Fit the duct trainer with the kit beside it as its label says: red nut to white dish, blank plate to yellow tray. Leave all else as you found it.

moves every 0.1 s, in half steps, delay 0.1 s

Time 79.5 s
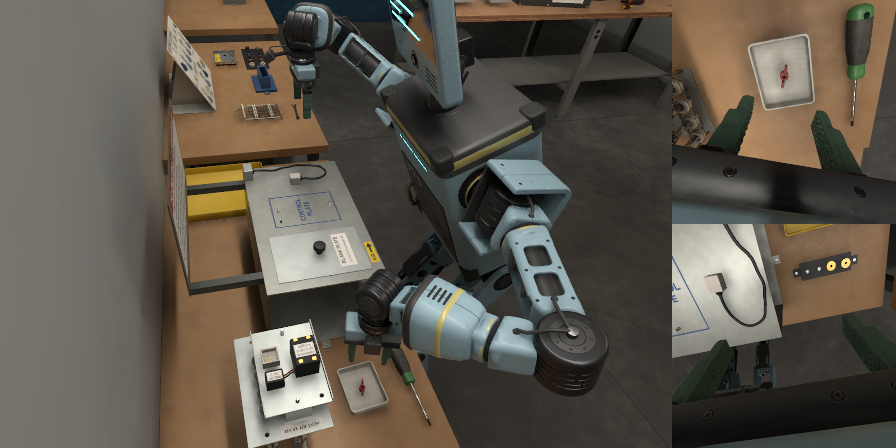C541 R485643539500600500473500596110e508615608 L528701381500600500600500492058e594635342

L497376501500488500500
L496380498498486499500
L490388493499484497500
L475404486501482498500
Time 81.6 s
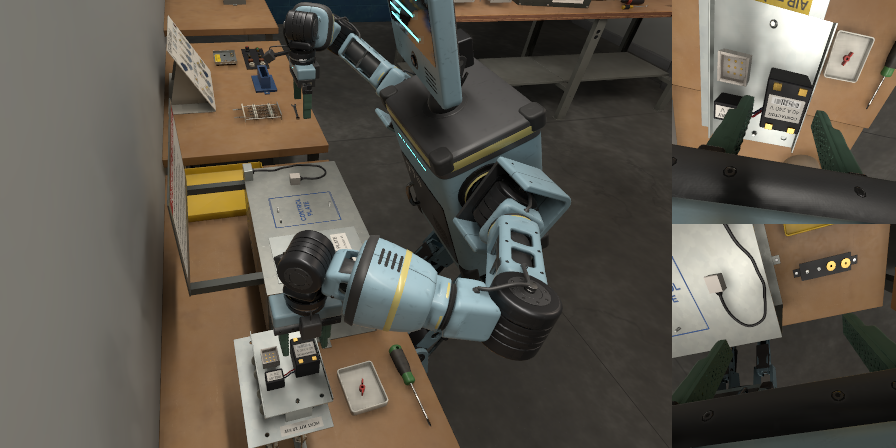C541 R485643539500600500473500596110e508615608 L495672363499600499596501527058e571624347

L500528500
L500514500
hold
hold
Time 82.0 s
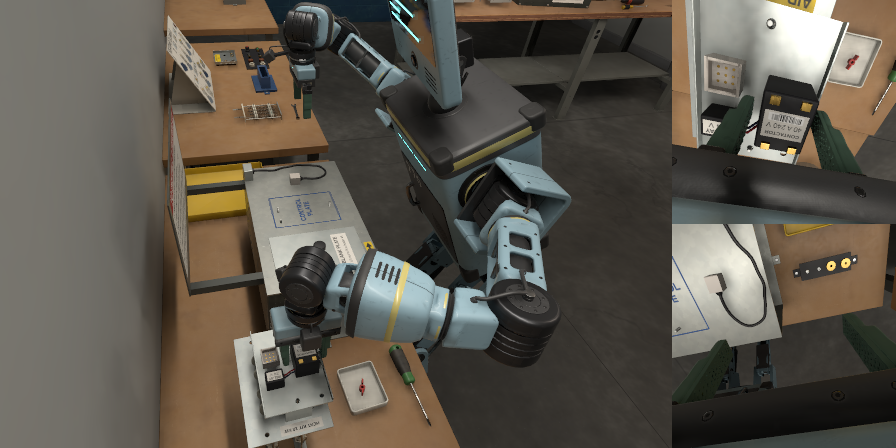C541 R485643539500600500473500596110e508615608 L495677363498600500596502527058e572625347

L500500500500500500460
L500500500500500500460
L500500500500500500460
L500500500500500500460
L500498500500500500490
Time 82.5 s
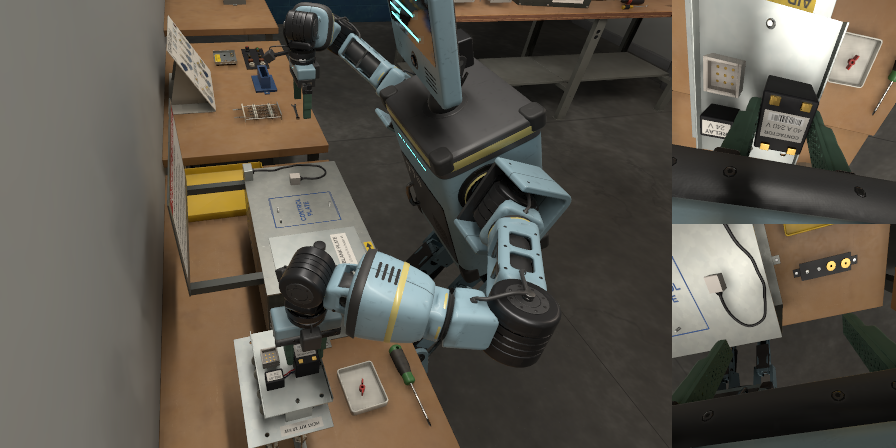C541 R485643539500600500473500596110e508615608 L495677363498600500596502527044e572625347

L500484500500500500490
L499466502500500500490
L498446508499504502500
L501438518499514502500
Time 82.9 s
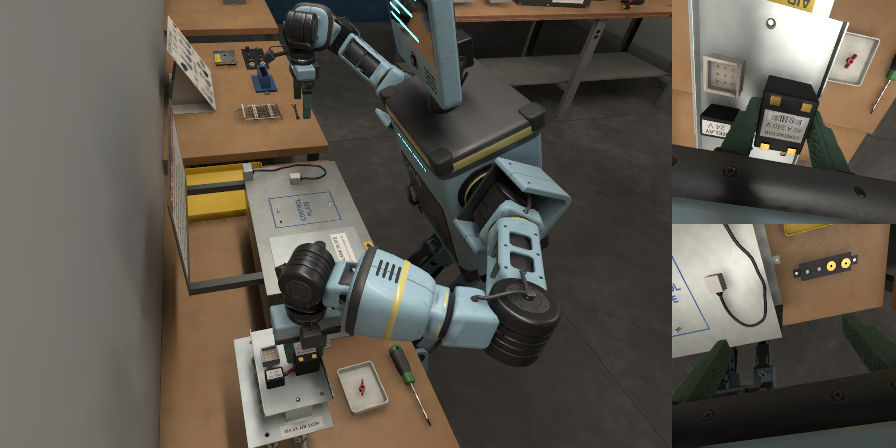C541 R485643539500600500473500596110e508615608 L495673363498600500596501527044e571623347

L505446546500536500500
L508462577500558500500e487476509
L510476597500574500500
L509486608500582500500
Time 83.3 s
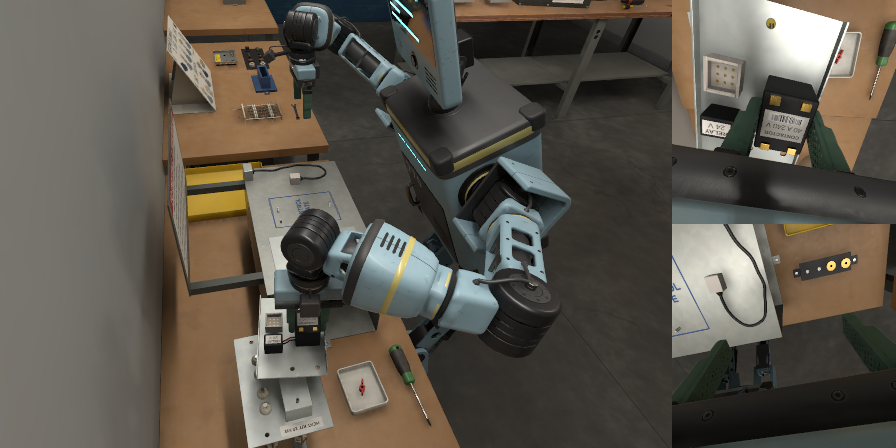C541 R485643539500600500473500596110e508615608 L496664373498600500600502501044e570620349

L506494611501586498500
L501496611503586499500
L495498610502586501500e444486531
L491498610500586500500e435484540
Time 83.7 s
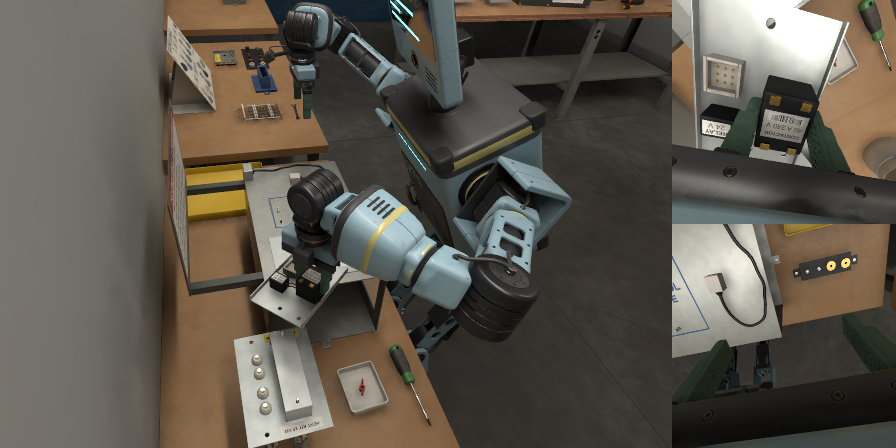C541 R485643539500600500473500596110e508615608 L497662400499600501576501435044e558617354

L486498610500586500500e430488547
L480502610502586501500e426494554
L478500609502586501500e427492561
L478502609500586500500
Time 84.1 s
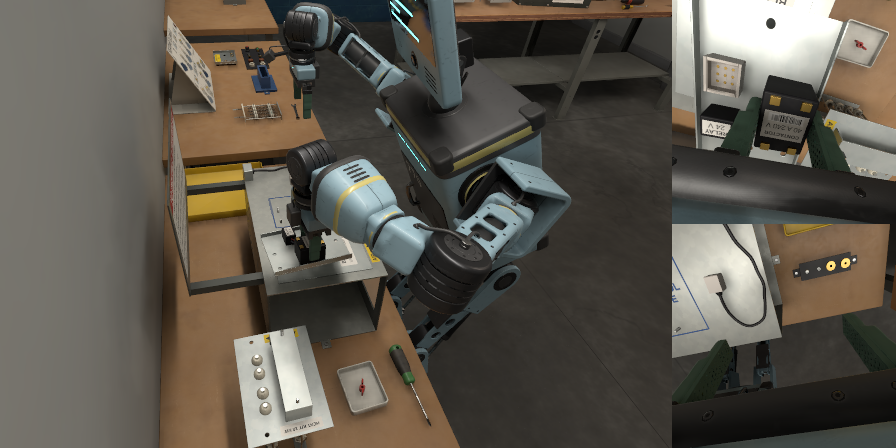C541 R485643539500600500473500596110e508615608 L494663424500600500519500402044e541615366

L478500609502586501500
L478502609502586501500
L478502609500586500500
L478502609500584500500
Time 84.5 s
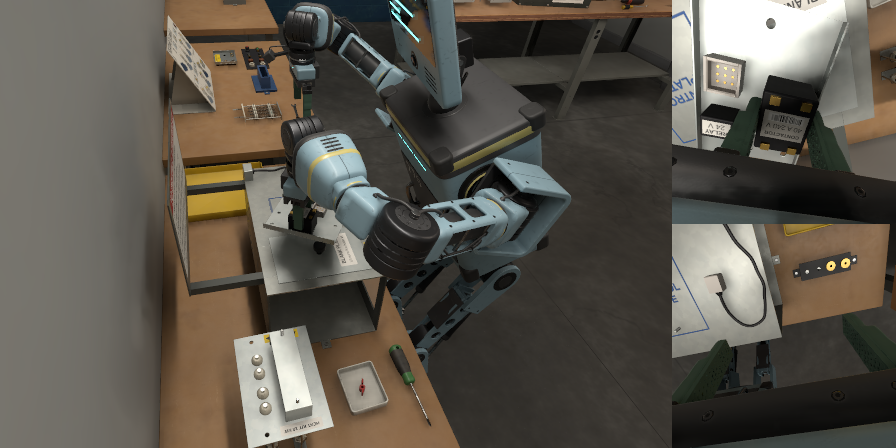C541 R485643539500600500473500596110e508615607 L489663448500600500455500411044e526616384

L478500609502586501500e453504593
L479504607502584501500e459504593
L484516592502572501500
L487530571503556499500
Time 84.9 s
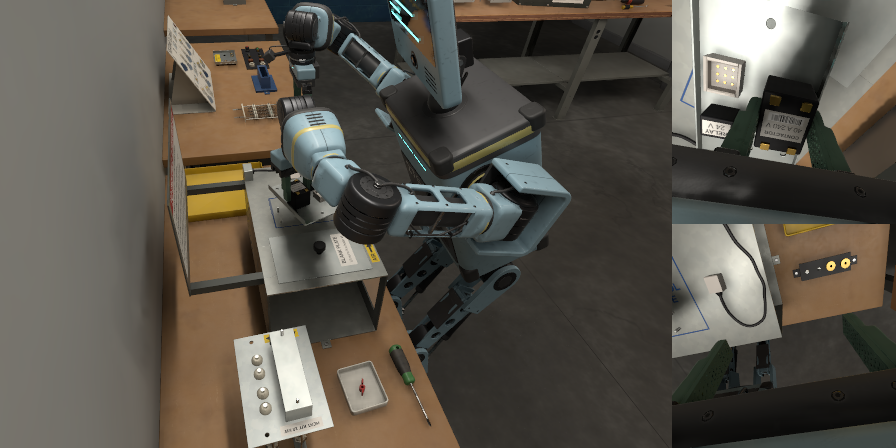C541 R485643539500600500473500596110e508616607 L485665472500600499411500454044e517618404

L490536540502534501500
L498538514500514500500
L501522503
L502506501
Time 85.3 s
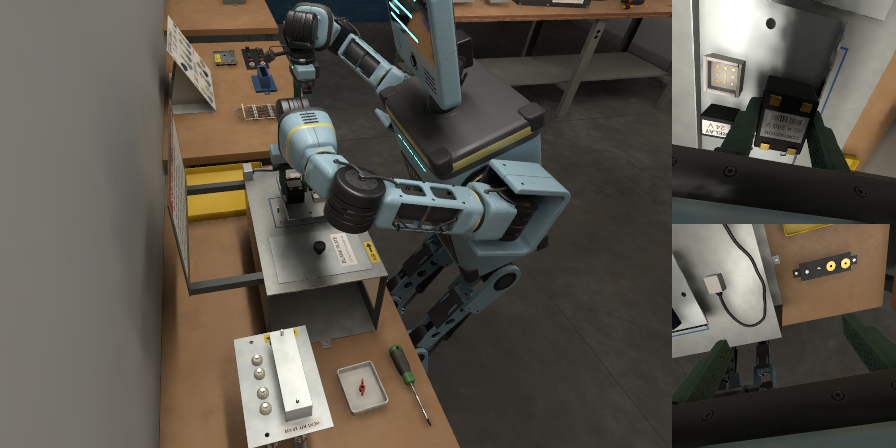C541 R485643539500600500473500596110e508616607 L483673479500600500403500475044e515622409

hold
hold
L498518499501500498500
L496538498503500499500
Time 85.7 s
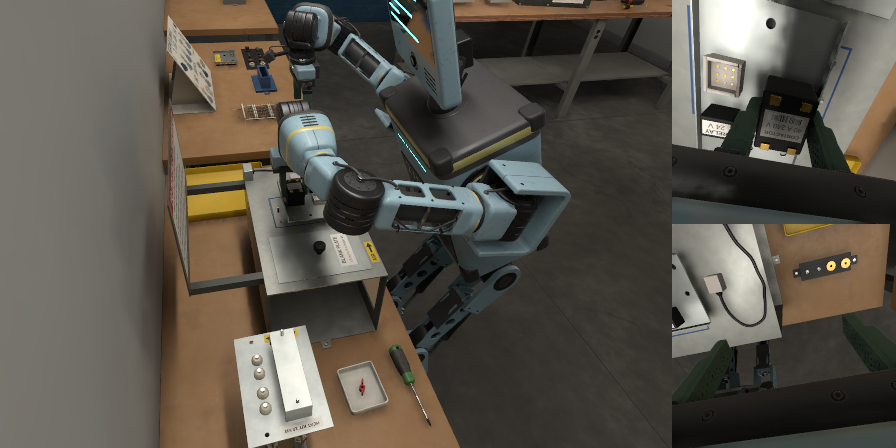C541 R485643539500600500473500596110e508616607 L483675480500600500403500475044e515623409

L497538496
L501524498
hold
hold
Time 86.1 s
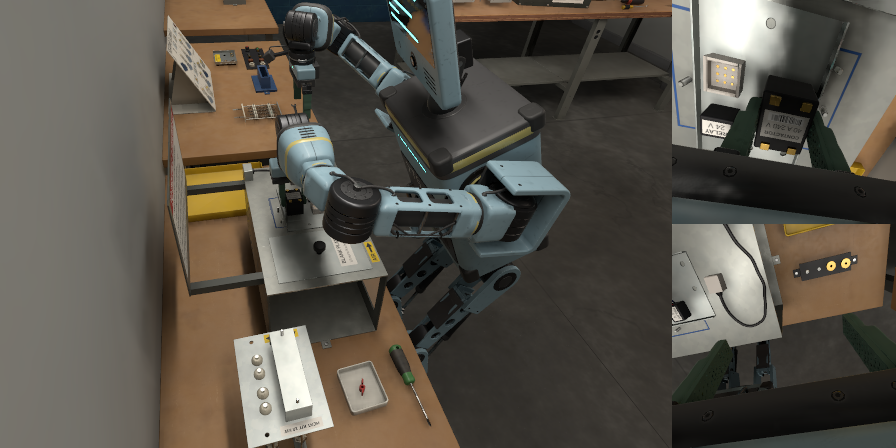C541 R485643539500600500473500596110e508616607 L483681479500600501403500475044e514627408

L500502500
hold
L500498500
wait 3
L500500500500500500514
hold
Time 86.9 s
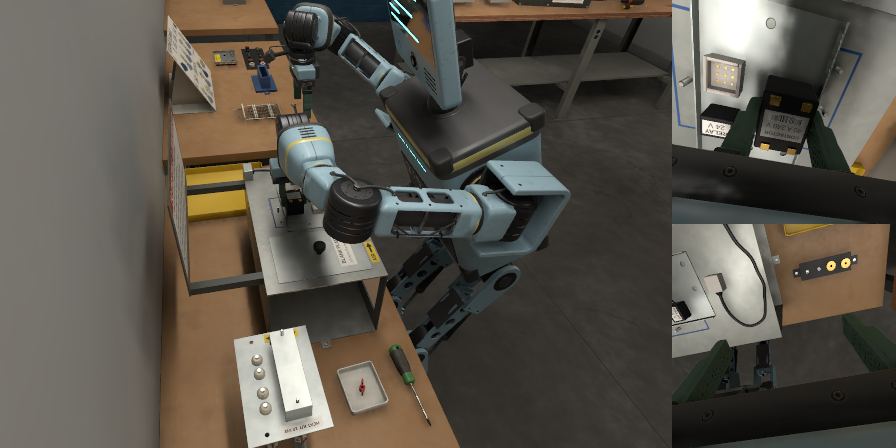C541 R485643539500600500473500596110e508616607 L483681479500600501403500475054e514627408

hold
hold
hold
L500486500
L500466500
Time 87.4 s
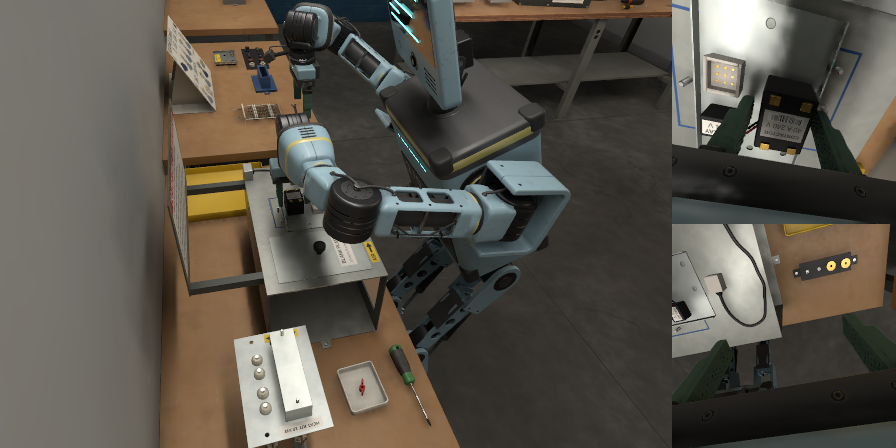C541 R485643539500600500473500596110e508616607 L483680479500600501403500475058e514626408

L501448489
L502438472
L502452439
L504474407
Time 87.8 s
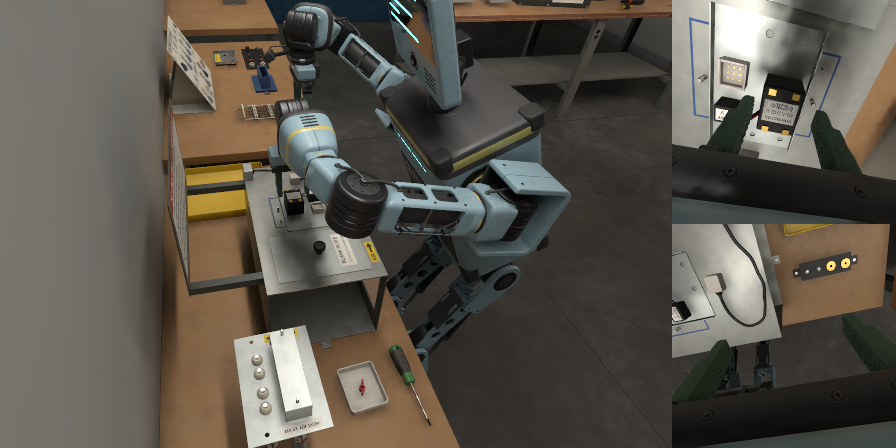C541 R485643539500600500473500596110e508616607 L483668473500600501403500475058e517621402

L505494385
R499500497 L507504375498498499503
R504504482500496500500 L508508374
R509510458500490500500 L508508374
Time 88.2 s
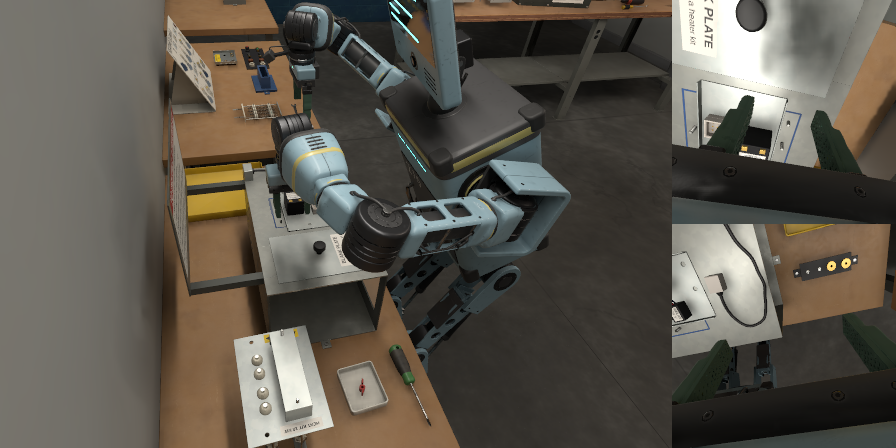C541 R485643538500600500472500596110e507615607 L484668446500600500403500474058e526623381

R513516424500484500500 L506508373e564508415
R517522398500478500500 L506508373501500498504
R520526386500476500500 L506508373
R522526382499474502500e446474402 L506508373
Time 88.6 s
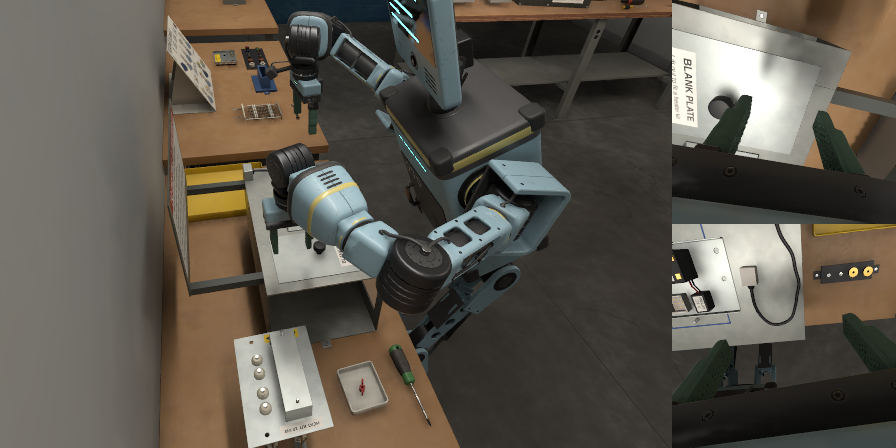C541 R489648518500600500458500591110e496611592 L486670418500600501403501474062e540626364

R523526380499474502500e452474394 L506506373
R523526380500474500500e457482389 L508508374498498499500
R520528381498474499500e464492384 L508510374
R518528380498474499500e471498383 L505508375497498501503
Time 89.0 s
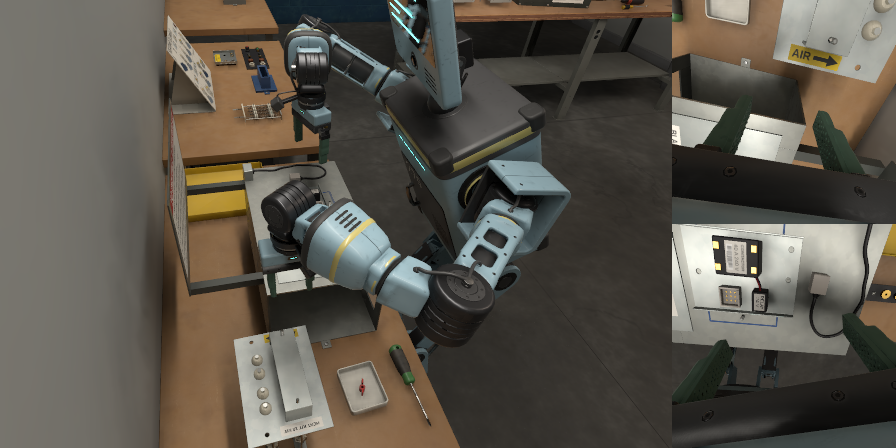C541 R493654491500600501441499581110e487607568 L487671390500600501404501473062e554628354

R518532380497474501500e479504380 L506508377
R519532383497474501500e489506382 L507506382500500500500
R516536384499474502500 L504506405
R515538383499474502500 L504502435
